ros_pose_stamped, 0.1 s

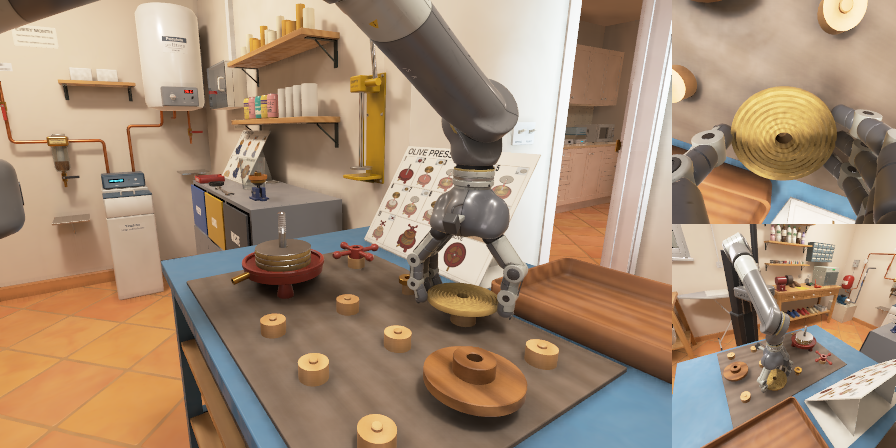R 621 -410 58, 1 1 -100, 3 100 2, 108, tips 0 -67 176, 30 58 178, 0 65 177, -30 57 178. Base. Camera 21 -589 324, 79 57 -24, 58 -81 -1
pose: {position: {x: 0.6215, y: -0.4100, z: 0.0582}, orientation: {x: 0.013, y: 1.000, z: 0.008, w: 0.003}}
gripper: {position: 0.1081}
thumb: {thumb_x: 0.0000, thumb_y: -0.0666, thumb_z: 0.1761}
index: {index_x: 0.0303, index_y: 0.0581, index_z: 0.1782}
middle: {middle_x: 0.0000, middle_y: 0.0648, middle_z: 0.1775}
ring: {ring_x: -0.0303, ring_y: 0.0574, ring_z: 0.1780}
base: {forward: 0.0000, left: 0.0000, turn_left: 0.000}

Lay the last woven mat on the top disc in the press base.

pose: {position: {x: 0.6182, y: -0.3832, z: 0.0920}, orientation: {x: 0.013, y: 1.000, z: 0.008, w: 0.002}}
gripper: {position: 0.0931}
thumb: {thumb_x: 0.0000, thumb_y: -0.0546, thumb_z: 0.1764}
index: {index_x: 0.0303, index_y: 0.0541, index_z: 0.1782}
middle: {middle_x: 0.0000, middle_y: 0.0521, middle_z: 0.1778}
ring: {ring_x: -0.0303, ring_y: 0.0530, ring_z: 0.1780}
base: {forward: 0.0001, left: 0.0000, turn_left: 0.000}
